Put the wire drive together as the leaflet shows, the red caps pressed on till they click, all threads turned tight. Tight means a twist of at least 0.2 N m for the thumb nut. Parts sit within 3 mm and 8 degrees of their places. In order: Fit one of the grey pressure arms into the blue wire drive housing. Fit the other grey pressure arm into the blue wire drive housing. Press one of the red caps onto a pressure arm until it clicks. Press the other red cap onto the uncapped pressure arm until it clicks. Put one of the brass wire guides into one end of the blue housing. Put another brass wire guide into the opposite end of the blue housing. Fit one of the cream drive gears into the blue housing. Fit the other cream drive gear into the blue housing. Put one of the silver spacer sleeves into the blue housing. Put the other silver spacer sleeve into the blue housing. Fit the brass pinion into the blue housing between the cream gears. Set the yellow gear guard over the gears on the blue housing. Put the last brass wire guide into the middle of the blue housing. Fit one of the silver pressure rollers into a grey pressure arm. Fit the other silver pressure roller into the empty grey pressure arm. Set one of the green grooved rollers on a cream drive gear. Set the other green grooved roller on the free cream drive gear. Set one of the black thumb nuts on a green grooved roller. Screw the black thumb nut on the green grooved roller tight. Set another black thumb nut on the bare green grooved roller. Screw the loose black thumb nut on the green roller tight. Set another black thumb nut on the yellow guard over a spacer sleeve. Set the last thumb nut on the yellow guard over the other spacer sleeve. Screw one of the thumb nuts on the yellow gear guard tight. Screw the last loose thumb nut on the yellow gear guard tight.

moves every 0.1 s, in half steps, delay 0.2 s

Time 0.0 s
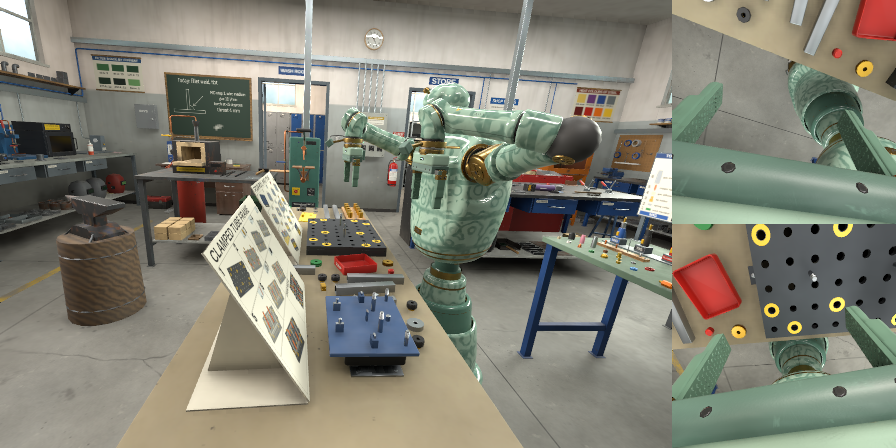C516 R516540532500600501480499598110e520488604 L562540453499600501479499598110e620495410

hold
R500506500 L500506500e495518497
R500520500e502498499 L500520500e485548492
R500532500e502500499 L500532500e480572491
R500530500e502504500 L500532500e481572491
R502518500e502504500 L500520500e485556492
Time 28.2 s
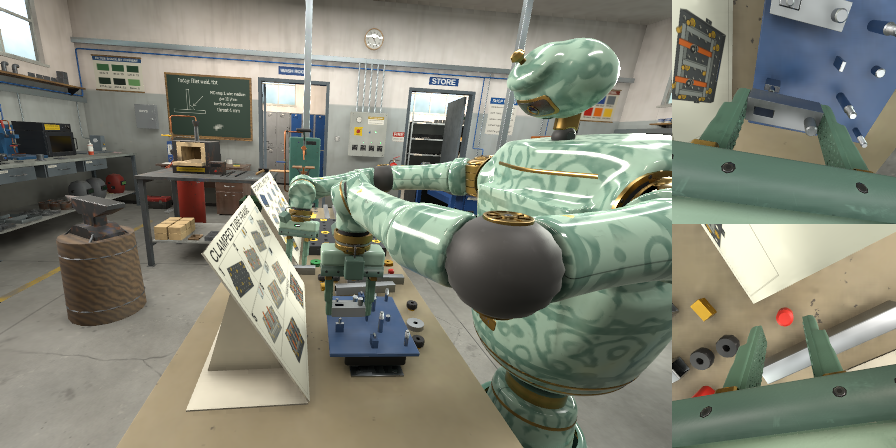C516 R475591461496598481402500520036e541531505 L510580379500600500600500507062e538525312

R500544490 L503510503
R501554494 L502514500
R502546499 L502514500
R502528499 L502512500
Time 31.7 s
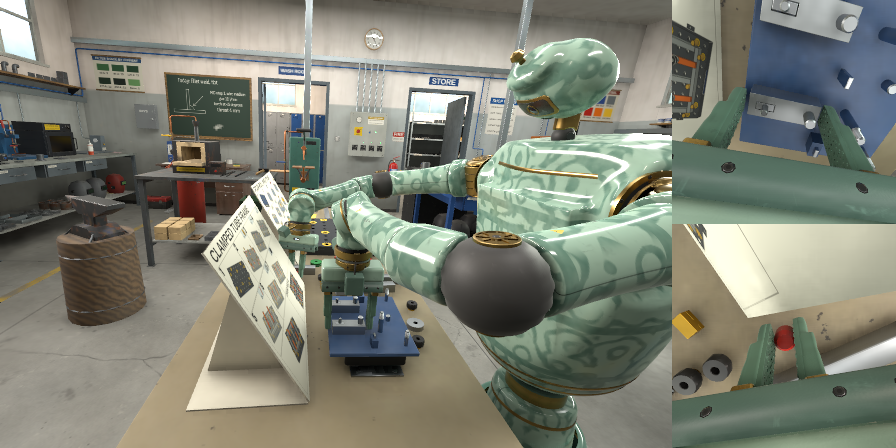C516 R475601459496598481402500520019e540535503 L511588380500600500600500507069e538529313

R546400437 L557442450
R562428414499498498500 L577468428
R573452400 L587488414
R574472390 L580502400500500498500e566508397
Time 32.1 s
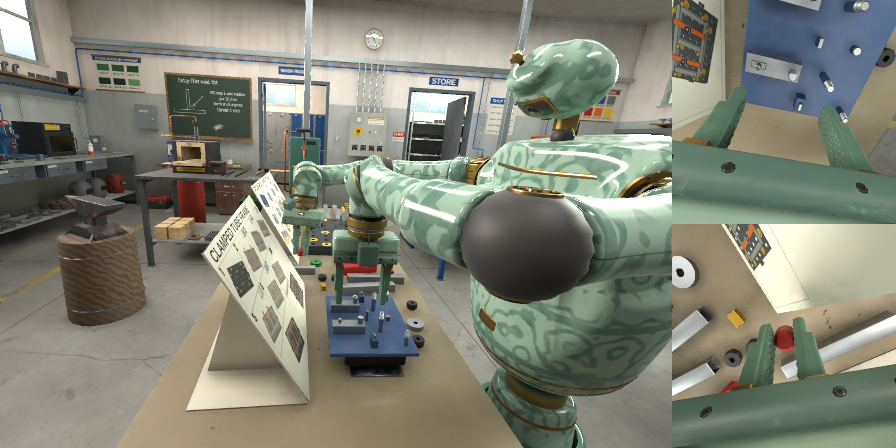C516 R480579452495598481402499520019e541524505 L517571375500600500600500507069e540518306

R571480383498500500500 L570506389
R562484379 L555508382
R552486377 L546508377
R539486372 L535506379
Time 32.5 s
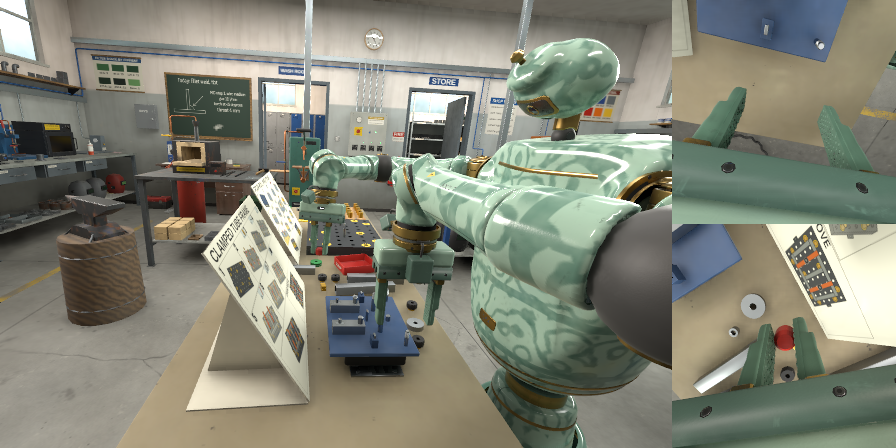C516 R493572433496598481402500519019e537522501 L531570358499600500600501507069e554518285

R529486369 L528506383
R521488369 L518504408
R514496372 L512502435
R509514385 L506502466
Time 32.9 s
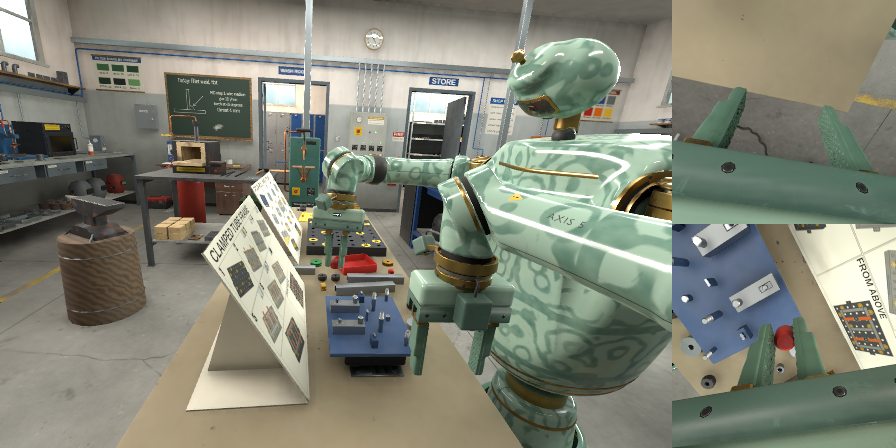C516 R504569404496598481402500519019e529522483 L540571330499600501600501507069e576520267

R509534403
R506546442
R502548476
R499534496
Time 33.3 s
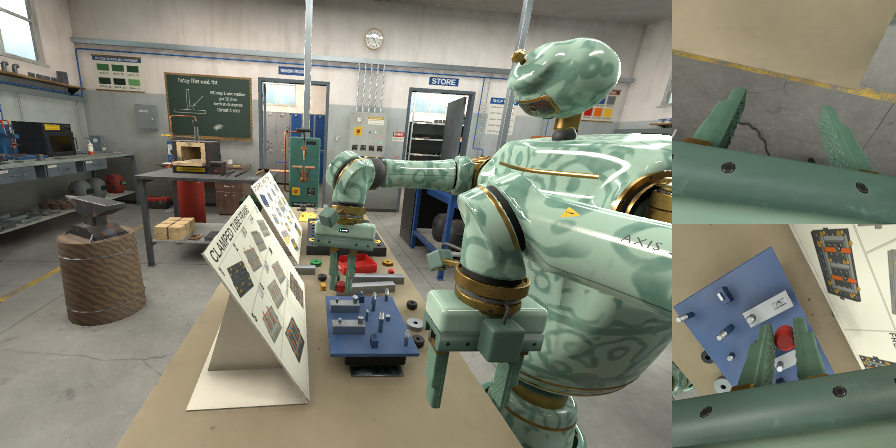C516 R506571381496598481402500519019e524523461 L541572322500600500600500507069e585521264

R500516500
R502504500
hold
hold
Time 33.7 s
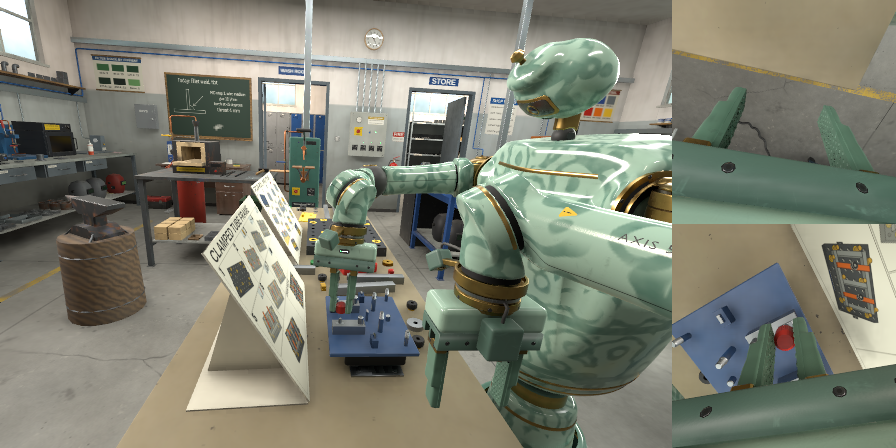C516 R507578377496598481402500519019e525528458 L541572322500600500600500507069e585521264

hold
R498504501
R498510501
R500514500
R500516500
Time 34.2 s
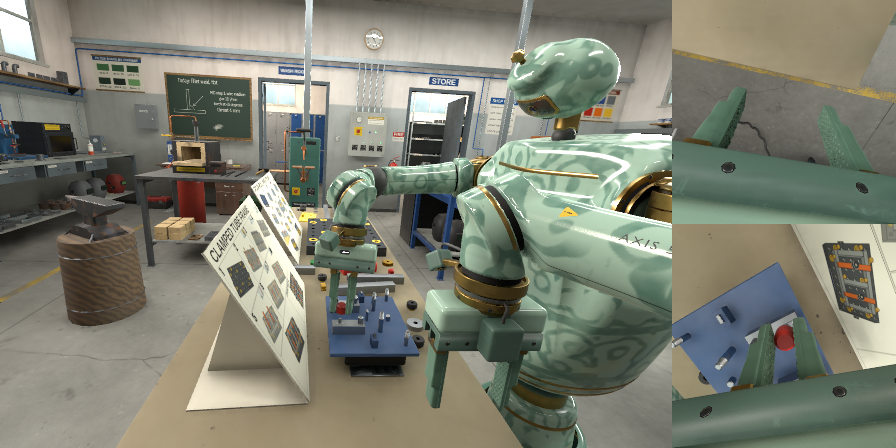C516 R506579377496598481402500519019e525528459 L541572322500600500600500507069e585521264

R502516500
R502514500
hold
hold
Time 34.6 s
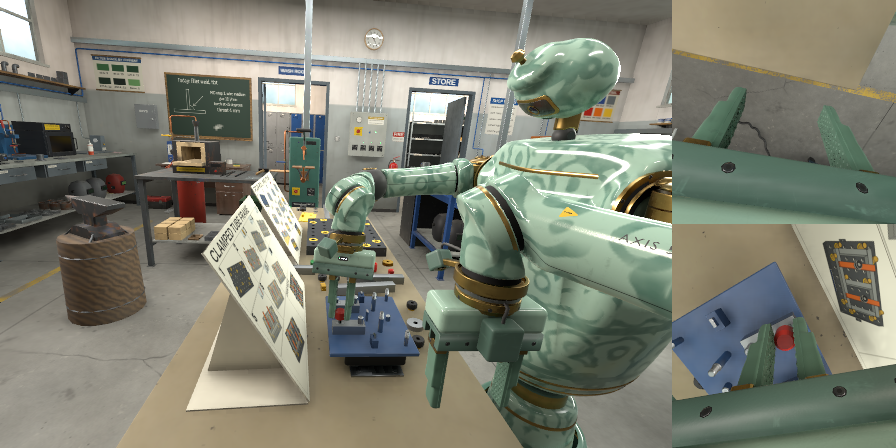C516 R506582377496598481402500519019e525530459 L541572322500600500600500507069e585521264

hold
R501506502
R501512502
R501516502
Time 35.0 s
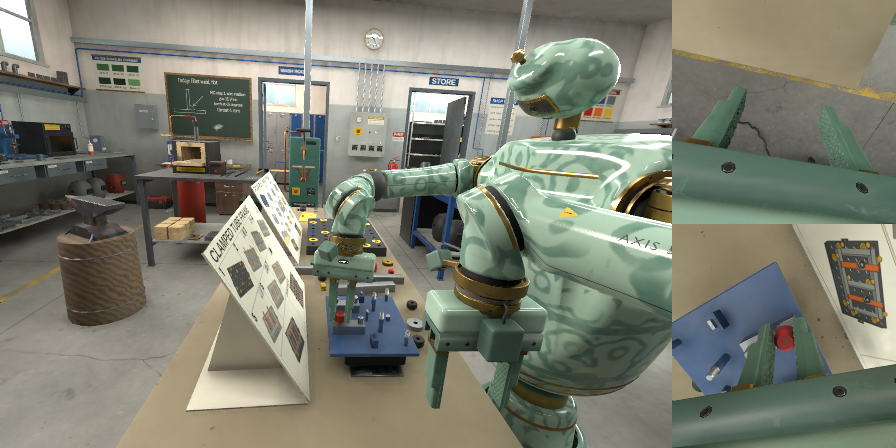C516 R506583377496598480402500519019e525531459 L541572322500600500600500507069e585521264

R501514502
hold
hold
R501504502
R501494502
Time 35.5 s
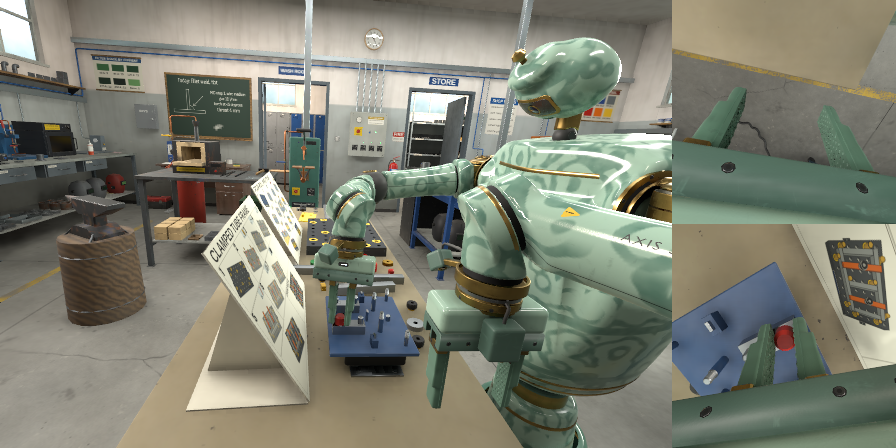C516 R506584377496598480402499519019e525532459 L542572322500600500600501507069e585521264

R501492502
hold
hold
R501492502500500500510
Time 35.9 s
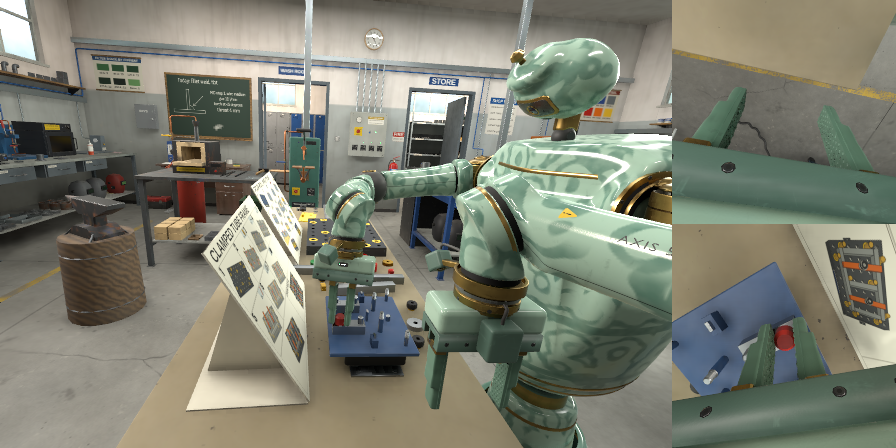C516 R506584377496598481402500519019e525532458 L541572322500600500600500507069e585521264

R501492502500500500507
hold
hold
R500488500
R500468500
